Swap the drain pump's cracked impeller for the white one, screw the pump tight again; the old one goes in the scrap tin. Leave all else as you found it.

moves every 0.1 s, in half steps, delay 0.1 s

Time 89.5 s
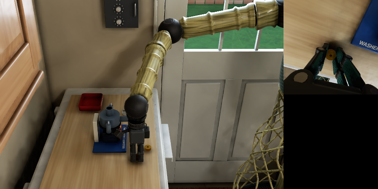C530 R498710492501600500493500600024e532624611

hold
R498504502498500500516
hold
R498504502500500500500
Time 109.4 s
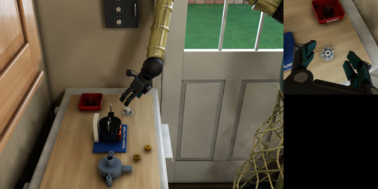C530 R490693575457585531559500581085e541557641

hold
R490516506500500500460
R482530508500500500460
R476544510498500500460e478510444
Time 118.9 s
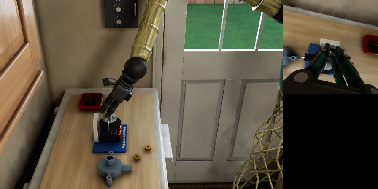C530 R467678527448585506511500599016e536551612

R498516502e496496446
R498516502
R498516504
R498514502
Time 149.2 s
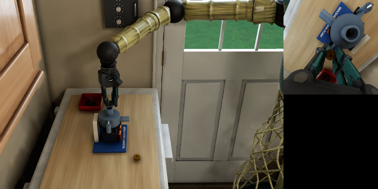C530 R469678543501600500407501463023e539611647

R498504502500468500500
R498504500500438500500e484488460
R500502500500412500500
R500504500500400500500e482486458
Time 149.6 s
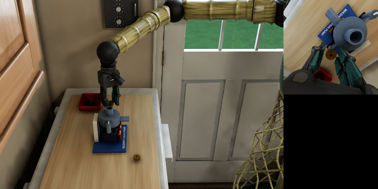C530 R469678543500600500418500442037e539610647

R498504500500398500500
R498504500500398498500e482488456
R498502500500398498500
R500504502500398500500e480486456
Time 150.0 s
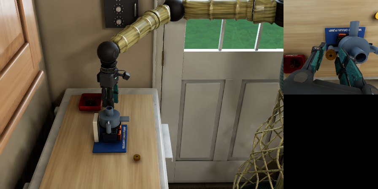C530 R469678543500600500480500402037e539609647

R498502502500398500500
R498504502500398500500e482486458
R498504500500398500500e482492456
R500506500500398498500
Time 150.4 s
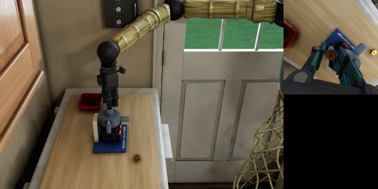C530 R469678543500600500553500415037e538608647

R498504500500398498500e482486456
R498502502500398500500
R500504502500398500500e482486458
R498502502500398500500
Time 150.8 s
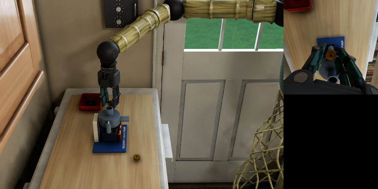C530 R469678543500600500597500475037e538607647

R498506500500398498500e482488456
R498504500500398498500
R500504500500398500500e482486458
R498500500500398500500e484486460
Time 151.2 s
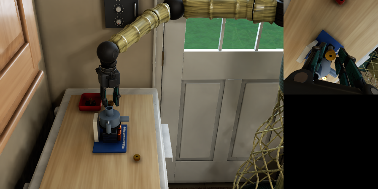C530 R469678543501600500587499548037e538606647

R500504502500398500500
R498504500500398500500e484486460
R498506502500398498500
R498506502500398498500e482488456
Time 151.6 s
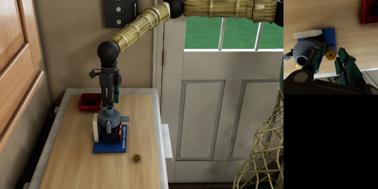C530 R469678543500600500530500595037e538606647

R498502502500402500481
R500504500500442500500
R498502500500496500500e482490456
R498504500498548498500e484498458
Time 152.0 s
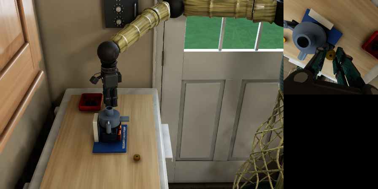C530 R469678543500600500468499595023e538605647

R498504502498582498500
R498504502500598500500e482490456
R498504502500602500500e482496456
R498504502500602500500
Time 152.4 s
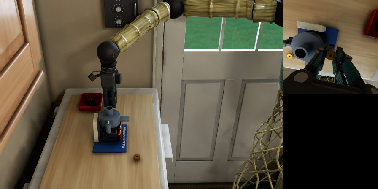C530 R469678543500600500518500598023e538606647

R498504502500602500500e482492456
R498504502500602500500
R498504502500602500500e482494456
R498504502500604500500
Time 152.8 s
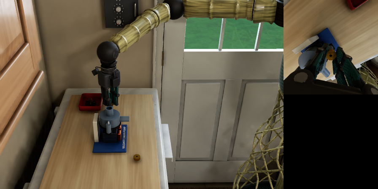C530 R469678543500600500581500559023e538606647

R498504502500602500500e484498458
R498504502500602500500
R498504502500602500500e482494456
R498504502500602500500
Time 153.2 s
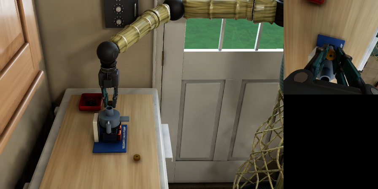C530 R469678543501600500599499486023e538607647

R498504502500602500500e484492460
R498504502500602500500e482496456
R498504502500602500500
R498504502500602500500e482494456
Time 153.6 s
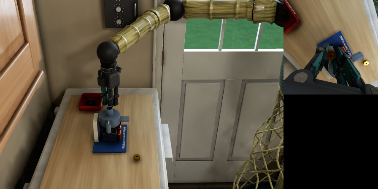C530 R469678543501600500562500422023e538608647

R500504502500602500500
R500504502500602500500e482496456
R498504502500602500500
R498504502500602500500e482496456
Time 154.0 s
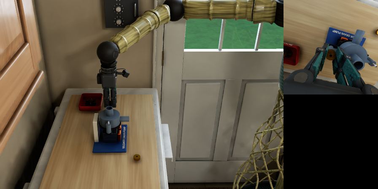C530 R469678543500600500491500400023e539609647

R498504502500602500500e482498456
R498504502500602500500
R498504502500602500500e482494456
R498504502500576500500
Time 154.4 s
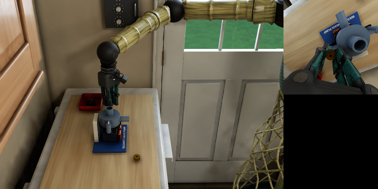C530 R469678543500600500425500434023e539610647

R498504500500536500500
hold
hold
hold
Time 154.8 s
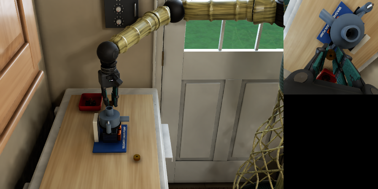C530 R469678543500600500407500463023e539611647

R498504502500498500514
R498504502500486500500
R500502500500470500500e484492460
R500504500500440500500
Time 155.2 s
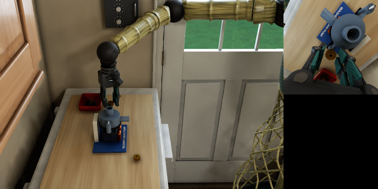C530 R469678543500600500410500457037e539610647

R498504500500414500500e482486458
R498504502500400498500
R498504502500398498500e482484458
R498502500500398500500e484488460
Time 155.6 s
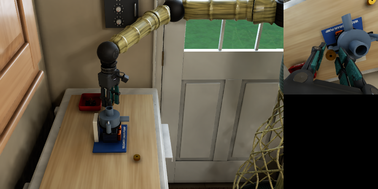C530 R469678543500600500453500412037e539609647

R500504500500398500500
R498504500500398500500e482484458
R498504502500398498500e484488460
R498504502500398498500e484488460
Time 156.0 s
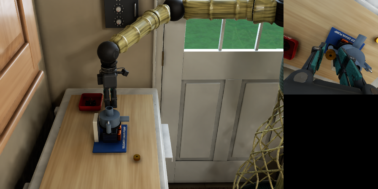C530 R469678543500600500527500404037e538608647

R498502502500398500500
R500504500500398500500e482484458
R500504500500398500500e480490454
R498504500500398498500
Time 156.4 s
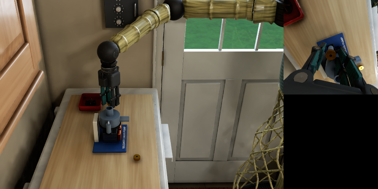C530 R469678543500600500586500448037e538608647

R498504502500398498500e480484454
R498504502500398500500e484488460
R498504500500398500500
R498502500500398500500e484484460
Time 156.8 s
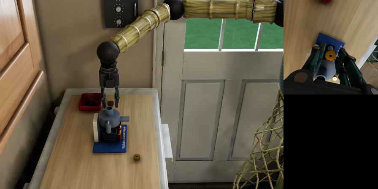C530 R469678543500600500598500522037e538607647

R498502500500398500500
R500504502500398500500e482488458
R498502500500398498500
R500506502500398498500e482492456
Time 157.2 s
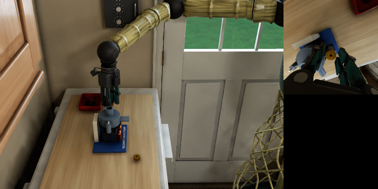C530 R469678543500600500556500583037e538606647

R498504500500398500500
R500506502500398500500e482486458
R498502502500402500481
R498504502500442498500e484492458
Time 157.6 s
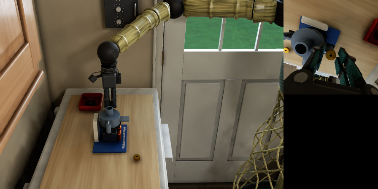C530 R469678543500600501484499599037e538605647

R498502500498496498500
R498504500498548500500
R498504500500582500500e482490456
R498504500500598500500
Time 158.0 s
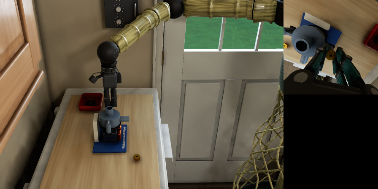C530 R469678543500600500491500600023e538605647

R498504500500602500500e482494456
R498504502500602500500
R498504502500602500500e484496458
R498504502500602500500
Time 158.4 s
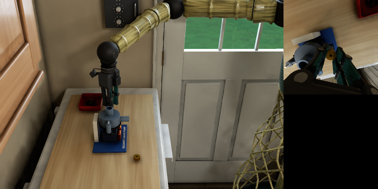C530 R469678543500600500561500579023e538606647

R498506502500602500500e484496458
R498506500500602500500
R498506500500602500500e482494456
R498506502500602500500
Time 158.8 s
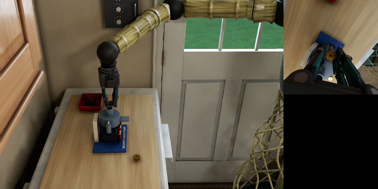C530 R469678543501600500599499515023e538607647

R498506502500602500500e484492460
R498506502500602500500e484498458
R498506502500602500500
R498506502500602500500e484492460
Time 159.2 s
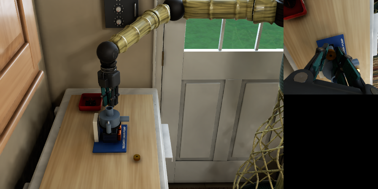C530 R469678543501600500582500443023e538608647

R500506502500602500500e484496460
R500504502500602500500e484496460
R500504502500602500500e482496456
R500504502500602500500
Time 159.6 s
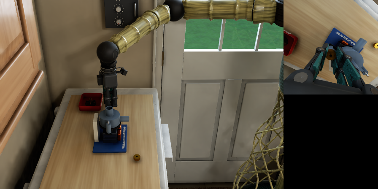C530 R469678543501600500520500402023e538609647

R500504500500602500500e482494456
R500504500500602500500
R500504500500602500500e484498458
R498504502500602500500
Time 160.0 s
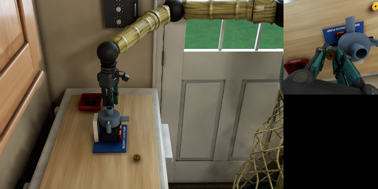C530 R469678543500600500447500415023e539609647

R498504502500602500500e482496456
R498504500500576500500
R498504500498536500500
hold
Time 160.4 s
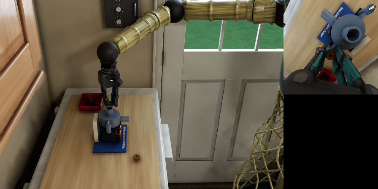C530 R469678543500600500408500462023e539611647

hold
hold
R498504500500496500514
R498504500500486500500
R498504500500470500500e482494456
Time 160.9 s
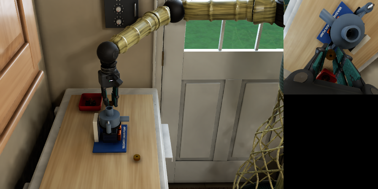C530 R469679543500600500408500461031e539611647

R500504502500442500500
R500504502500414500500e484486462
R498502502500400500500
R498504500500398498500e482488456
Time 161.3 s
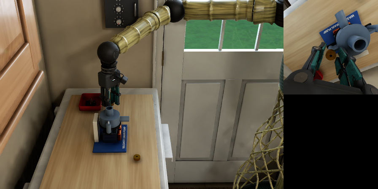C530 R469679543500600500437500422037e539610647

R498504500500398498500
R498504502500398498500e482484458
R498502502500398500500e482488458
R500504502500398500500
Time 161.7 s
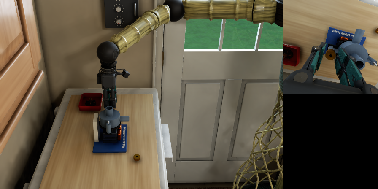C530 R469678543500600500508500400037e538609647

R498504500500398500500e482484458
R498502500500398500500
R500504500500398498500e480486454
R498504502500398498500e482488456
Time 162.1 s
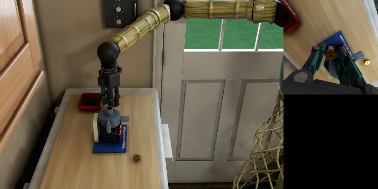C530 R469678543500600500574500433037e538608647

R498506502500398498500
R498504502500398500500e482486458
R500504500500398500500
R500502500500398500500e484488460
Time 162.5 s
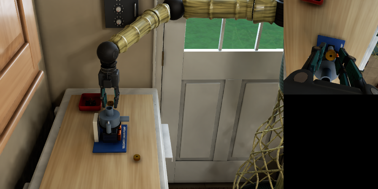C530 R469679543500600500600500503037e538607647

R498502500498398500500
R498504500500398498500e482486456
R498504502500398500500
R498504500500398500500e484488460
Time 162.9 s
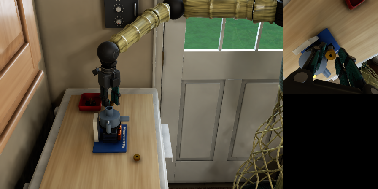C530 R469678543500600500571500571037e538606647

R498502502500398500500
R500506502500398498500e482488456
R498504502500396498500
R498506500500400500481e482490456
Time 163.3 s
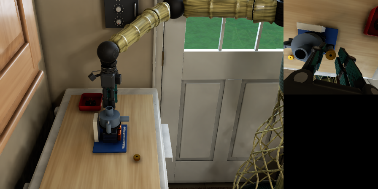C530 R469678543500600500502500600037e538606647

R498502500500442500500
R500504502500496500500
R498504500500548500500
R498504500500584500500e482490456
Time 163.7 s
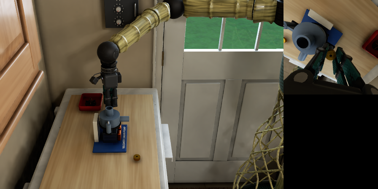C530 R469679543500600500475500597023e538606647

R498504500498598500500e484494460
R498504502498602500500e484496460
R498504502498602500500
R498504500500602500500e484494458
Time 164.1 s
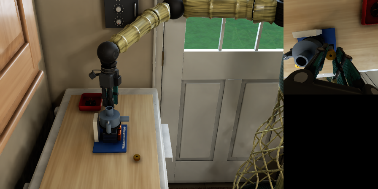C530 R469679543500600500546500589023e538606647

R498504500500602500500
R498504500498602500500e484492460
R498506500498602500500e482496456
R498506502498602500500
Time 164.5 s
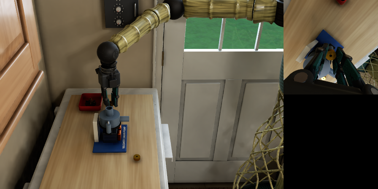C530 R469679543500600500594500533023e538607647

R498506500500602500500e484496458
R498506500500602500500
R498504500500602500500e484496458
R498504502498602500500
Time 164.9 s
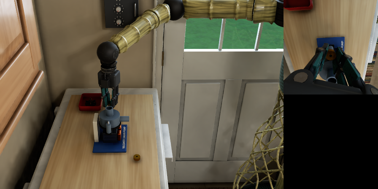C530 R469679543500600500591500459023e538607647

R498504502498602500500e482494458
R498504502500602500500e482496456
R498504500500602500500
R498504500500602500500e484496458
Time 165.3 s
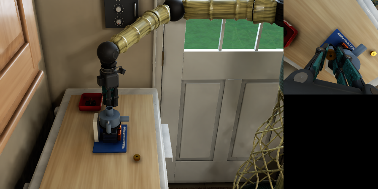C530 R469679543500600500538500408023e538609647

R498504500500602500500
R498504502500602500500e482496456
R498504502500602500500
R498504502500604500500e484494460
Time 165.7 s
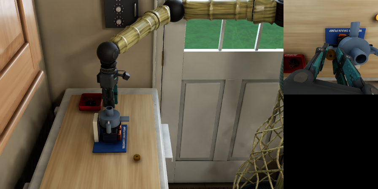C530 R469679543500600500464500407023e539610647

R498504500500602500500e484498458
R498504500500602500500
R498504500500576500500e484496458
R498504500500536500500
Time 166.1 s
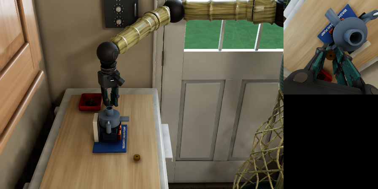C530 R469679543501600500410501456023e539610647

hold
hold
hold
R498504502500498500514
R498504502500492500500
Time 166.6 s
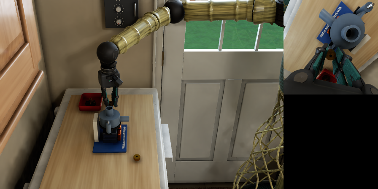C530 R469679543501600500407501463023e539611647

R500504500500482500500
R500504500500450500500
R500504502498416500500e482486460
R498504502498398500500e484490462
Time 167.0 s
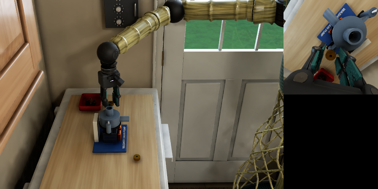C530 R469679543500600501415501447037e539610647

R498504502500396500500
R498502500500396500500e480482456
R498502500500396500500e482488458
R498504502500396498500
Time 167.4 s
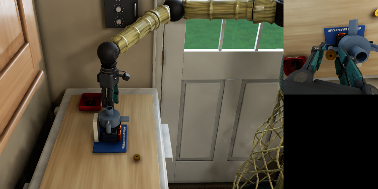C530 R469679543500600500475500403037e539609647

R498504502500396500500e482484458
R498504500500396500500e482490456
R500504500500396500500
R498502502500396500500e480484456
